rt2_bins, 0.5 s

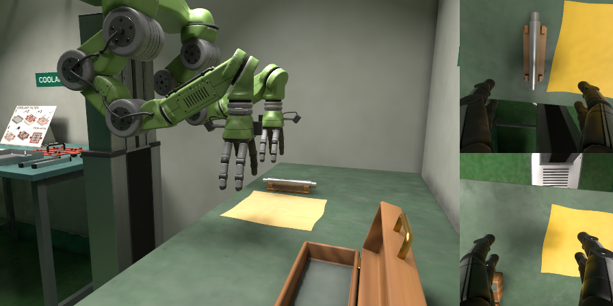R 344 -177 124, 0 0 -100, -2 100 0, 126, tips 18 -73 147, 18 73 147, -18 73 147, -18 -73 147. L 356 158 123, 0 0 -100, 0 -100 0, 126, tips 18 74 147, 18 -74 147, -18 -74 147, -18 74 147. Base. Camera 566 -895 311, -32 93 -17, 95 33 0

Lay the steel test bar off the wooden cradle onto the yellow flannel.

0 118 132 119 128 128 194 64 128 140 128 128 112 128 128 112 128 128 144 128 138 129 120 128 128 128 63 128 116 128 128 144 128 128 144 128 128 112 128 128 128 128
